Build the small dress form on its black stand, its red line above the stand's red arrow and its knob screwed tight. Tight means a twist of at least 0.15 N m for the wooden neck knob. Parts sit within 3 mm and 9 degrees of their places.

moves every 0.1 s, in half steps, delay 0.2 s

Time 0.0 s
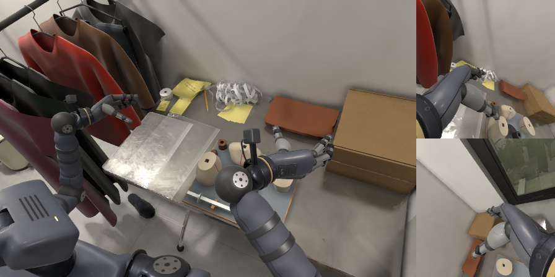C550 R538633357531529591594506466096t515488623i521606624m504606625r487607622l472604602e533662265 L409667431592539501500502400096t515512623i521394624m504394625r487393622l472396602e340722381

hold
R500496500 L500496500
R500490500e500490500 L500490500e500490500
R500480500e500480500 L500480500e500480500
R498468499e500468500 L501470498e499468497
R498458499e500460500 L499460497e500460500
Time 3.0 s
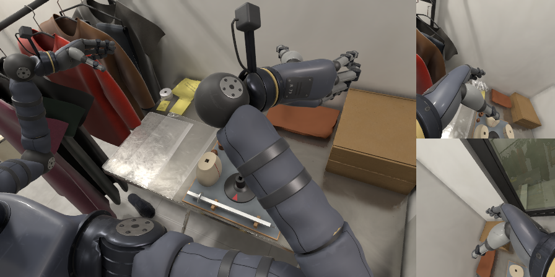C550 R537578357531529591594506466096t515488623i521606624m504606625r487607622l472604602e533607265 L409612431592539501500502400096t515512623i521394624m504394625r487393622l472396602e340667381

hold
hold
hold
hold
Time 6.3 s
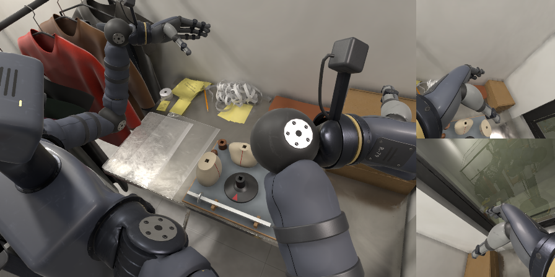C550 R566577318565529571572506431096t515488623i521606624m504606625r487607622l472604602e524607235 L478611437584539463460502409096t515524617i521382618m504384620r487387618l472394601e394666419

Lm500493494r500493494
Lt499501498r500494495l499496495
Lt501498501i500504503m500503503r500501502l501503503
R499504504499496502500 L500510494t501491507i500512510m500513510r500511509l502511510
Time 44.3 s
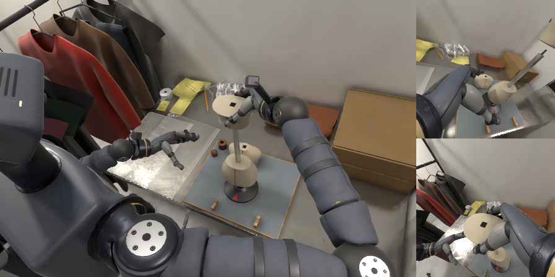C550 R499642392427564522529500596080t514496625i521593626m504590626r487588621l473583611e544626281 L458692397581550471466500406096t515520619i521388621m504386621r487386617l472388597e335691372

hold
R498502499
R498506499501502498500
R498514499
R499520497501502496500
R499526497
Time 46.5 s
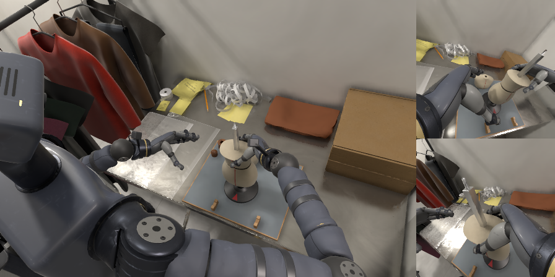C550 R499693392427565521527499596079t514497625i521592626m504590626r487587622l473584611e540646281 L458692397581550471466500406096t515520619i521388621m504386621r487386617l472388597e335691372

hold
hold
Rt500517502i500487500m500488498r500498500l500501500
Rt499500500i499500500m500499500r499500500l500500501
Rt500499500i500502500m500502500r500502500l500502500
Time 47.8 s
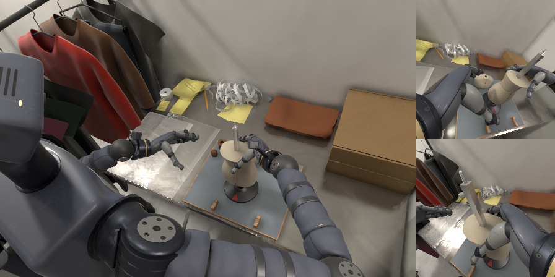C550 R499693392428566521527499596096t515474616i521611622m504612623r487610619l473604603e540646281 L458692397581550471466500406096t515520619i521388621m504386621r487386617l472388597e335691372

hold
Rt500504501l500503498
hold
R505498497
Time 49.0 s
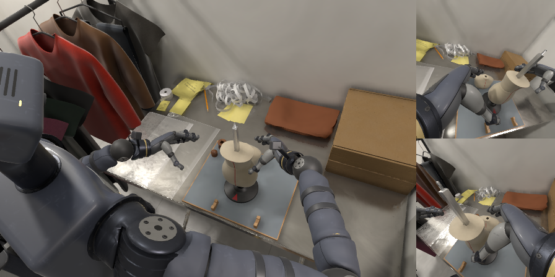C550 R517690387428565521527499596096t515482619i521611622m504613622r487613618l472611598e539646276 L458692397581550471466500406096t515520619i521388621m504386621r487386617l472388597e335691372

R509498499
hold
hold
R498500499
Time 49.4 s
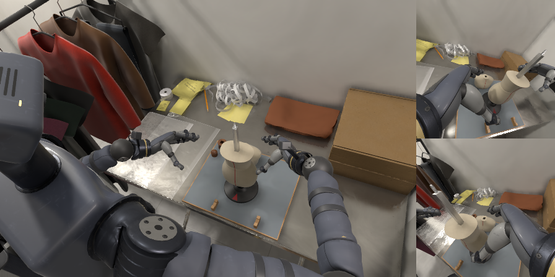C550 R519690387428566521527499596096t515482619i521611622m504613622r487613618l472611598e539645275 L458692397581550471466500406096t515520619i521388621m504386621r487386617l472388597e335691372

L504504506t499503498i501495496m500497498r500496498l500497498
L513512517501500503500i501495496
L527526532504504506500t500503498i501495496r500497498
L543544550508508509500i500496496
L553556562511510512500t501501500
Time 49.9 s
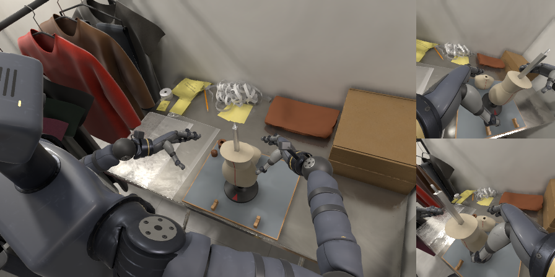C550 R518690386428566521527499596096t515482619i521611622m504613622r487613618l472611598e539645275 L461695401580552470465501406096t514522617i521387621m504383619r487382615l472387596e338692375

L560560568514512515500
L562562569517512518500i500499499
L562562569519514519500
L562564567517514518500e572480570
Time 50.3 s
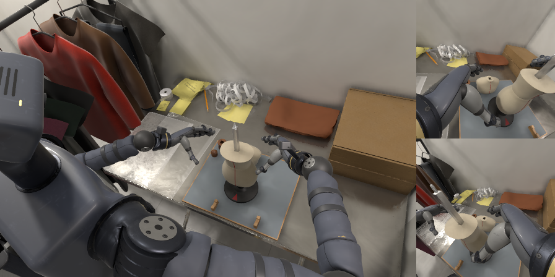C550 R518690387428566521527499596096t515482619i521611622m504613622r487613618l472611598e539645275 L475710416570565470455507411096t515523617i521383617m504383619r487382615l472387596e350691390

L564562567518512516500e576476563
L562562560518512516500
Ri500503498 L559562551517512514500
L549554537513508511500
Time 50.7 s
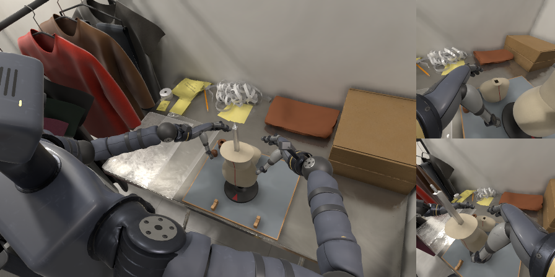C550 R518690387428566521527499596096t515482619i521611622m504613622r487613618l472611598e539645275 L486722428560575472447511416096t515523617i521383618m504383619r487382615l472387596e366686403

L534538519508504507500
L519522506505502504500
hold
hold
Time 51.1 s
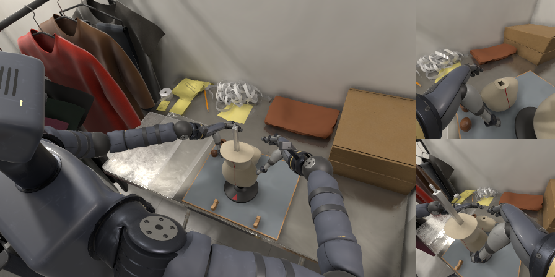C550 R518690387428566521527499596096t515482619i521610622m504613622r487613618l472611598e539645275 L494731434554580474442513419096t515523617i521383618m504383619r487382615l472387596e377684406

hold
L500500500
L505506497
L512516496
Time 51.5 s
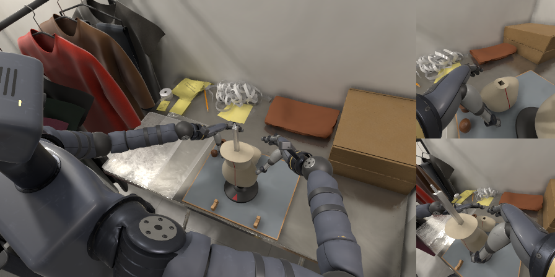C550 R518690387428566521527499596096t515482619i521610622m504613622r487613618l472611598e539645275 L494731434554580475442514419096t515523617i521383618m504383619r487382615l472387596e377684406

L520530490
L530544485
L535550482500502500500
L532544485
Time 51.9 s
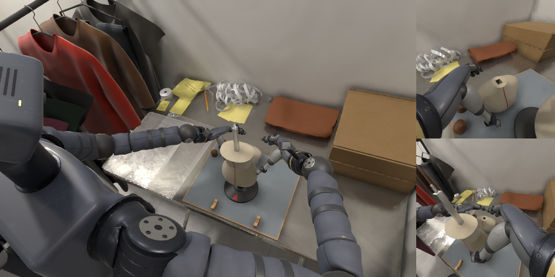C550 R518690387428566521527499596096t515482619i521610622m504613622r487613618l472611598e539645275 L498737432554580475442514419096t515523617i521383618m504383619r487382615l472387596e383685403

L522532490
L513522494
L506510496
hold
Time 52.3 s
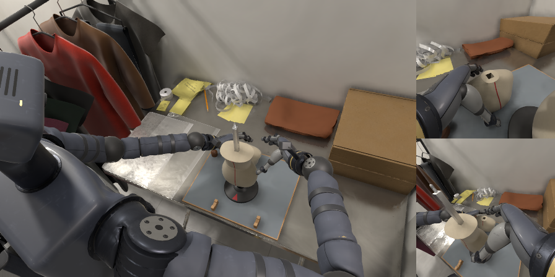C550 R518690387428566521527499596096t515482619i521610622m504613622r487613618l472611598e539645275 L503745430554580474442514420096t515523617i521383618m504383619r487382615l472387596e390685400

hold
hold
Lt500495503i500506504m500505504r500505503l500505504
hold
Li500506503m500505503r500505503l500506505
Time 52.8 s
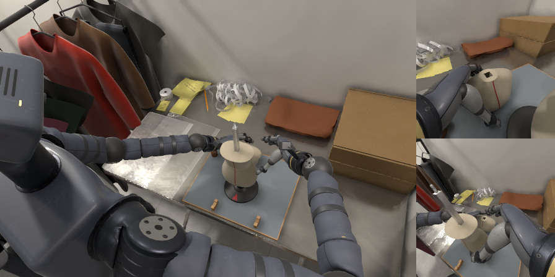C550 R518690387428566521527499596096t515482619i521610622m504613622r487613618l472611598e539645275 L504745429554580474442514420096t515523617i521384618m504383619r487383616l472388596e391685400

Li500507504m500506503r500504503l500508505
Li500506503m500506503r500504503
Lt500495503m500506503r500505503l500504502
Li500505502m500506501r500506502
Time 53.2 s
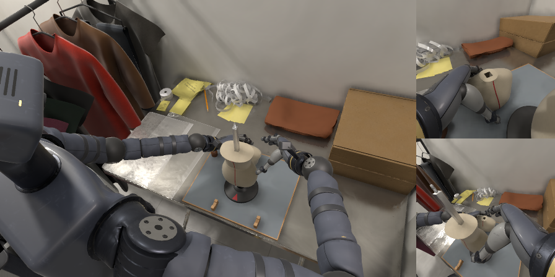C550 R518690387428566521527499596096t515482619i521610622m504613622r487613618l472611598e539645275 L504745429554580474442514420096t515518620i521393624m504392625r487390620l472398603e391685400

Lt500494502i500504501m500506500r500506501
Lt500493502r500505500l499496498
Li500506500m500505500r500505500l499495497
Lt500498501i500506500m500506500r500505500
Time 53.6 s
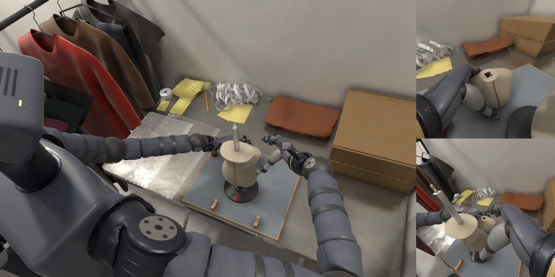C550 R518690387428566521527499596096t515482619i521610622m504613622r487613618l472611598e539645275 L504745429554580474442514420096t515511623i521398625m504398625r487396622l472397603e391685400

Lt500496501r500505500
Lt500492501i500501500m500505500r500505500
Lt500497500i500499500m500505500r500505500
Lm500505500r500505500
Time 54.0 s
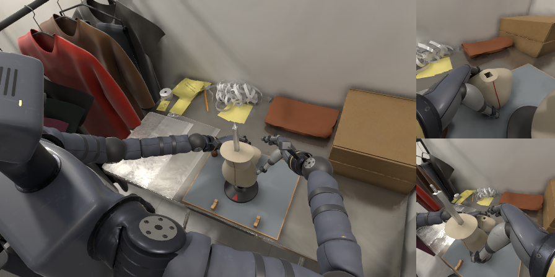C550 R518690387428566521527499596096t515482619i521610622m504613622r487613618l472611598e539645275 L504745429554580474442514420090t515508624i521402625m504404625r487402621l471393600e391685400

Lt500490502i500507501m500502500r500506500
Lt500472503i500516502m500506500
L500500500t502455500i500523501m500510500l500501501
L500496500t502452498i499525501m500512500
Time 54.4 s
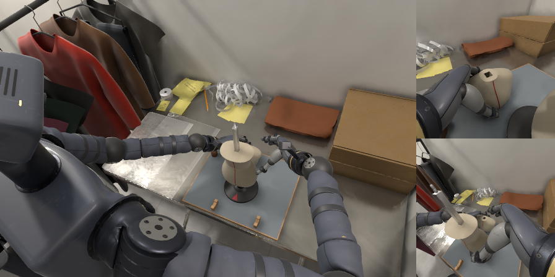C550 R518690387428566521527499596096t515482619i521610622m504613622r487613618l472611598e539645275 L504745429554580474442514420088t515507624i521402625m504405625r487409621l471393600e391685400

L499490502i499526501m501513500r500506500
L499474502t502455497m501514499
L496452501501500498500l500501501
L489430501r501506500
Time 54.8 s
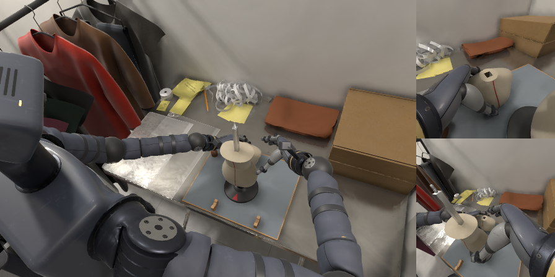C550 R518690387427566521527499596096t515482619i521611622m504613622r487613618l472611598e539645275 L504743430554580474442513420085t515504625i521402625m504405625r487410621l472394601e389685400

L482412503
L482400503l500502501e462484532
R500500500 L482396503
L485394501501502498500
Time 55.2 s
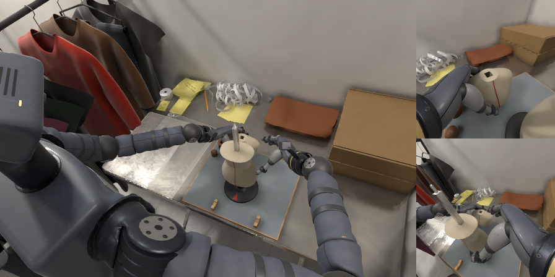C550 R518690387427566521527499596096t515482619i521611622m504613622r487613618l472611598e539645275 L501725430554580475442514420085t516504625i521402625m504405625r488410621l472395602e382684404

L488392498
L491390495t501455497l500499499
L494392492
L497392489e508468532
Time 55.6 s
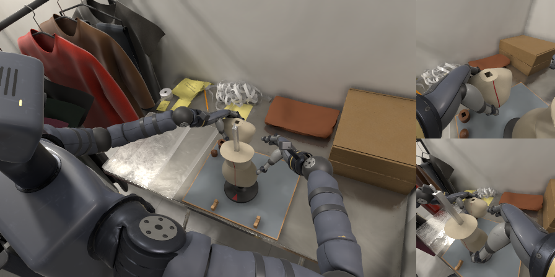C550 R518690387427565521527499596096t515482619i521611622m504613622r487613618l472611598e539645275 L498703430555580475442515420085t516504625i521402625m504405625r488410621l472397603e378680410

L501394485500502500500e514466534
Re504494501 L504394482e522466528
L506394477e530468525
L506394470e535464522
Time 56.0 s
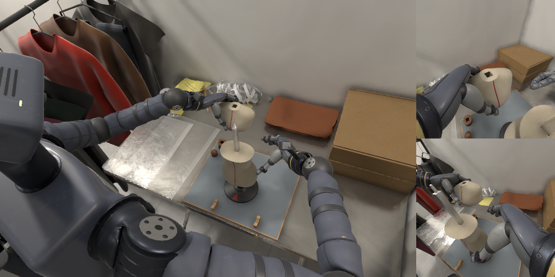C550 R518690387427565521527499596096t515482619i521611622m504613622r487613618l472611598e539645275 L498680427555580474441515421085t516504625i521402625m504405625r488410621l472396602e381674416

L505398466
L507402458
L506408449
L503418438499500502500
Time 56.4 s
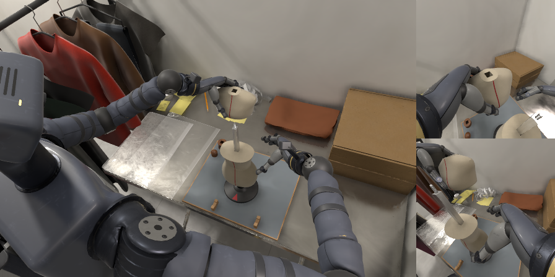C550 R518690387427566521527499596096t515482619i521611622m504613622r487613618l472611598e540644275 L499658420555580474441515421085t516504625i521402625m504405625r488410621l472396602e389666420

L502434425
L495460418
L491488419e527500490
L488510433
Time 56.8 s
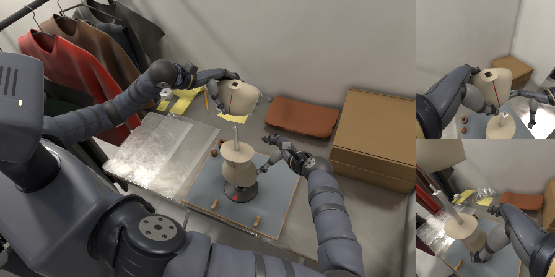C550 R519690387427565521527499596096t515482619i521611622m504613622r487613618l472611598e540645275 L499644405554580474441514420085t516504625i521402625m504405625r488410621l472396602e400661420

L491518457
L494516479
L496508492
hold
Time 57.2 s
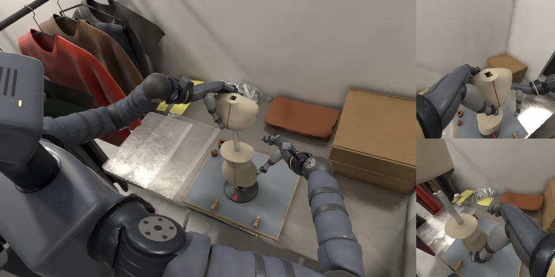C550 R518690387427566521527499596096t515482619i521611622m504613622r487613618l472611598e540645275 L497647394554580474441515420085t516504625i521402625m504405625r488410621l472396602e401663418

L500500500
hold
L498500499
L499504497497498501500e498492508
L497510497495496503500e495492509
L495516496
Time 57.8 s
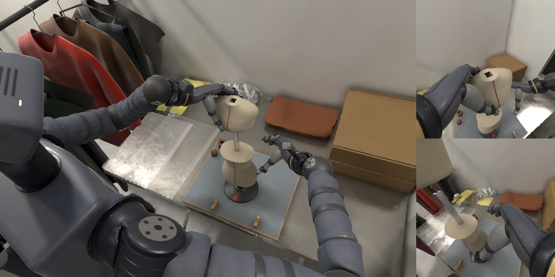C550 R518690387427566521527499596096t515482619i521611622m504613622r487613618l472611598e540645275 L497648394554580474441514420085t516504625i521402625m504405625r488410621l472396602e401663418

L495524496497496501500
L499530497
L501534498
L500540500
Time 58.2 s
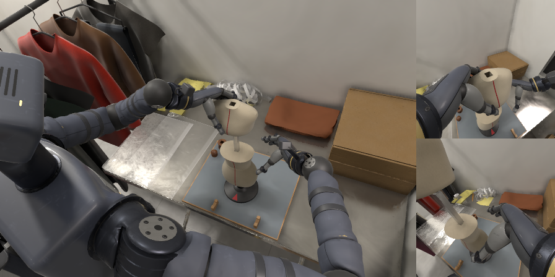C550 R518690387427566521527499596096t515482619i521611622m504613622r487613618l472611598e540645275 L497652393554580474443511418085t516504625i521402625m504405625r488410621l472396602e399665418

L498554499
L498572499
Ri500503498 L500582500t501456497i499527500l500499500e461534485
L499586502e461530485
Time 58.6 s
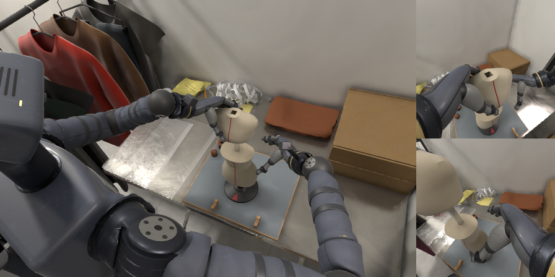C550 R519690387427566521527499596096t515482619i521611622m504613622r487613618l472611598e540645275 L497665393554580474443511418085t516504625i521402625m504405625r488410621l472396602e394671415

L499574502
L500556500i499526501r500505500l500502501
L500536500
L500520500
